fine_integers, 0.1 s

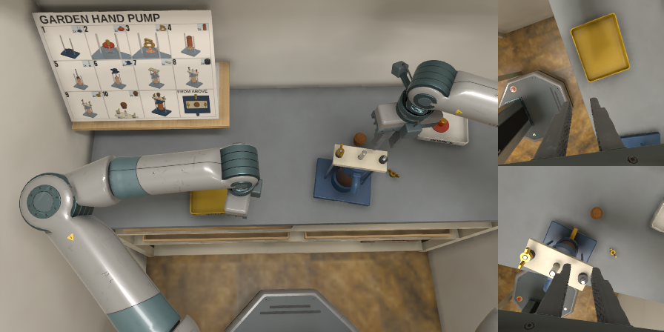R 579 -175 1066, 0 0 -100, 10 -100 0, 34. L 450 179 1009, 0 0 -100, 98 -18 0, 31. Base. Camera 208 165 1916, 35 -1 -94, -2 -100 0
57850,-17471,106555,31375,1549,39,3377,45048,17924,100919,-24114,-20080,-15,3122,0,0,0

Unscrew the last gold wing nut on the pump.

57548,-10712,107036,31373,-1537,16,3377,45060,17920,100931,-24121,-20086,-7,3122,3,4,0
